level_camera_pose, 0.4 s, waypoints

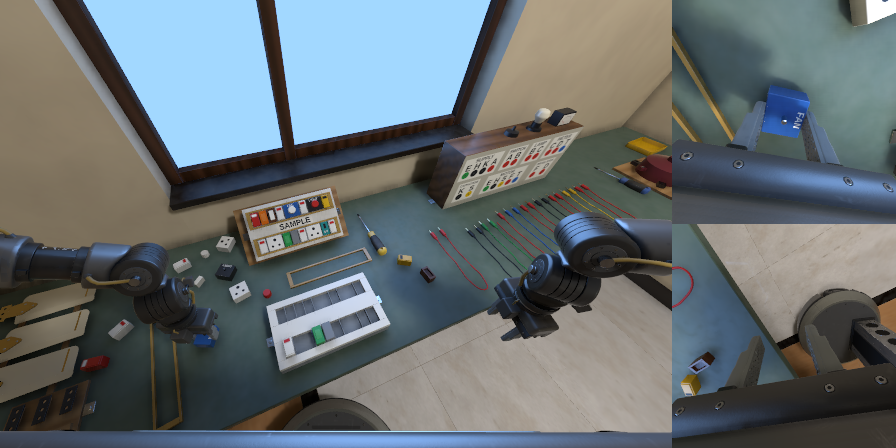R 386 584 212, 0 100 0, 11 0 -99, 50. L -346 674 216, 0 100 0, 100 0 -1, 43. Base. Head 0 48. Camera 706, 0 74 67, 100 0 0
R597646303500600500511500401050 L414669304500600500600500499043 B500500500 E500500

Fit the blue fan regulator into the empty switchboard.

R597646303500600500509500400050 L429654309500600500593500537039
